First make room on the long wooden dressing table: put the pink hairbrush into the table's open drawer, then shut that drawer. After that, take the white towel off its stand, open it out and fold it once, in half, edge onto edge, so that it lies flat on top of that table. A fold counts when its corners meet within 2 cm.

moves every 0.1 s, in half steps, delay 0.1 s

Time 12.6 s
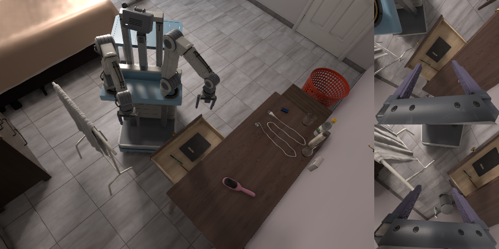C559 R452789417500600500600500500080e422705481 L560789454500600500600500500080e506703499

hold
L503504494500504500500
L508510486501510499500
L517522470504518496500
L527532457504528493500
L535542442505536491500
L539546435505542489500
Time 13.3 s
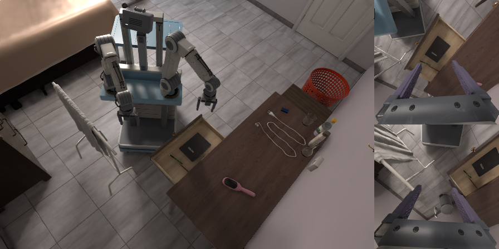C559 R452789417500600500600500500080e422705481 L563793449503600502599498489080e512703494

L542550432505544489500
L542550429505544489500
L543552431505544489500
L542552429505544489500
L542550429505546489500
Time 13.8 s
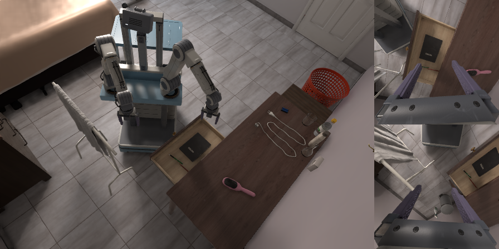C559 R452789417500600500600500500080e422705481 L570802437510599504592492462080e520706483

L543550431507546490500
L543550431507546490500
L543552431505544489500
L542552429505544489500
L542550429505544489500
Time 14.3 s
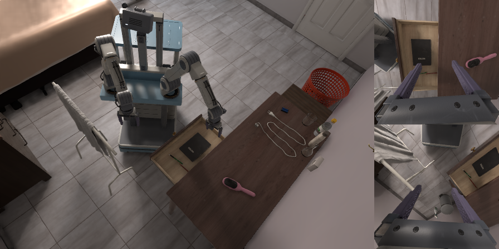C559 R452789417500600500600500500080e422705481 L579812423518598504575489435080e529712470

L542550429505544489500
L542550429505546489500
L542552432507546487500
L543552431507546487500
L543552431505544489500
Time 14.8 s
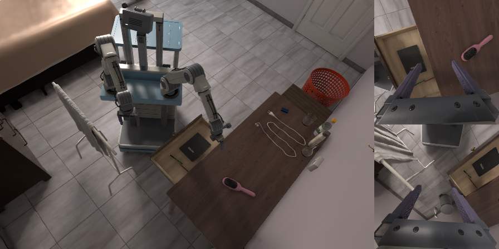C559 R452789417500600500600500500080e422705481 L588823408527596502550487414080e535721457

L542550429507544490500
L542550429507544490500
L540550431505546489500
L542550432505546489500
L543550431505546489500
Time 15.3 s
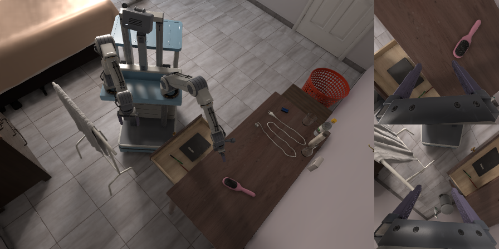C559 R452789417500600500600500500080e422705481 L596833394534594497520490402080e541732447

L543552431505544489500
L543552431505544489500
L542550429505544489500
L542550429505546489500
L542548432505544489500
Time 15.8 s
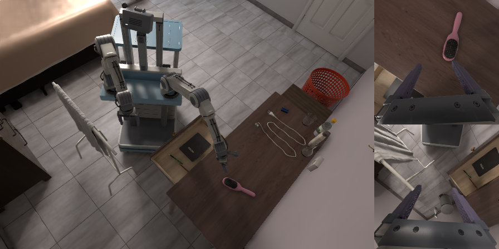C559 R452789417500600500600500500080e422705481 L605844380539592489487494401080e546746439

L540548437505542489500
L534540447504536490500
L524532460504528493500
L516520474503518494500
hold
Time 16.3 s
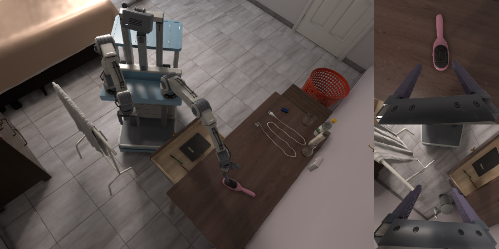C559 R452789417500600500600500500080e422705481 L613853367541589481459500409080e550763433

hold
hold
hold
L501502499
L504512496499500499500
L508528491
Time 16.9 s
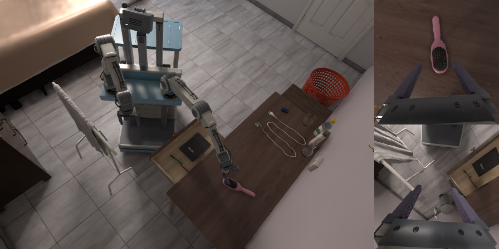C559 R452789417500600500600500500080e422705481 L613854366541589481457500410080e551764433

L514550485497498494500
L516566483497498494500
L518566481497498494500
L518558484
L517550488498500496500
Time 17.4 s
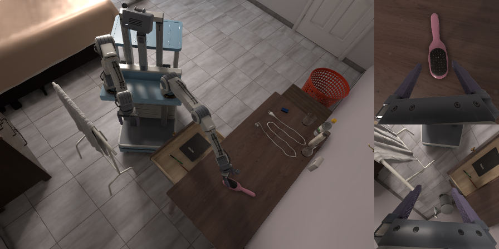C559 R452789417500600500600500500080e422705481 L616865363544587480458500409080e552778431

L515544490
L517540491
L514534491
L510524495
hold
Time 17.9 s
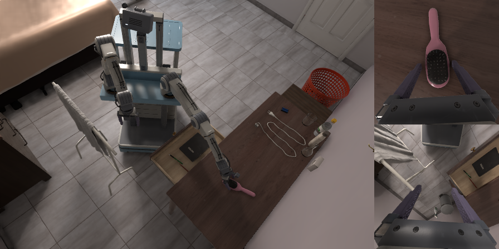C559 R452789417500600500600500500080e422705481 L619873361545587479458500409080e552791431

hold
L501500499500500500460
L500500500500500500460
L500500500500500500460
L500500500500500500490
